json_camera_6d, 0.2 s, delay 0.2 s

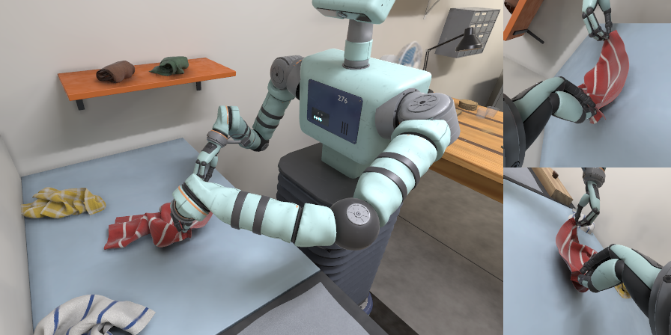R -140 39 907, -14 91 39, -55 25 -79, 0, tips 14 35 102, 18 48 104, 4 49 104. L -167 149 741, -8 82 57, 61 49 -62, 0, tips 13 -35 103, 17 -46 105, 4 -45 104. Base. Camera 1414, 3 -84 -53
{"right": {"position": [-0.140, 0.039, 0.907], "rotation": [0.820, 0.331, -0.467, -0.554, 0.254, -0.793], "gripper": 0.000, "thumb": [0.014, 0.035, 0.102], "index": [0.018, 0.048, 0.104], "middle": [0.004, 0.049, 0.104]}, "left": {"position": [-0.167, 0.149, 0.741], "rotation": [0.792, -0.295, 0.536, 0.606, 0.495, -0.623], "gripper": 0.000, "thumb": [0.013, -0.035, 0.103], "index": [0.017, -0.046, 0.105], "middle": [0.004, -0.045, 0.104]}, "base": [0.000, 0.000, 0.000]}

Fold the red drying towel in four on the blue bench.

{"right": {"position": [-0.163, 0.009, 0.870], "rotation": [0.829, 0.327, -0.453, -0.538, 0.249, -0.805], "gripper": 0.000, "thumb": [0.014, 0.038, 0.101], "index": [0.018, 0.045, 0.103], "middle": [0.004, 0.048, 0.104]}, "left": {"position": [-0.159, 0.117, 0.701], "rotation": [0.635, -0.392, 0.666, 0.762, 0.459, -0.456], "gripper": 0.000, "thumb": [0.014, -0.042, 0.101], "index": [0.017, -0.040, 0.102], "middle": [0.004, -0.045, 0.104]}, "base": [0.000, 0.000, 0.000]}
